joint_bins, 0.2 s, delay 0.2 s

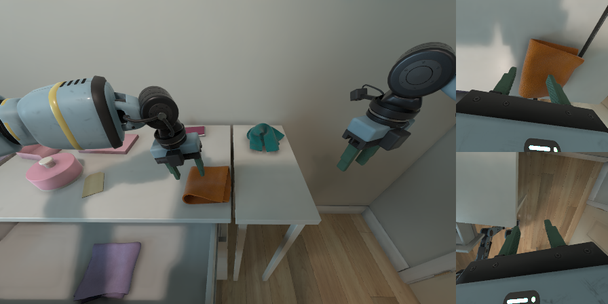R joints 147 55 -106 104 105 -91 28, 503 -302 955, 0 1 -100, 33 -94 0, 50. L joints 131 32 -100 97 -80 76 -114, 536 110 878, 1 -15 -99, 5 -99 15, 62. Torso joints 336. Base. Head 0 42. Camera 220 0 1244, 74 0 -67, 0 -100 0

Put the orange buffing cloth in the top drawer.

128 128 128 128 128 128 128 116 125 128 127 128 125 125 128 144 128 128 128 128 128 128
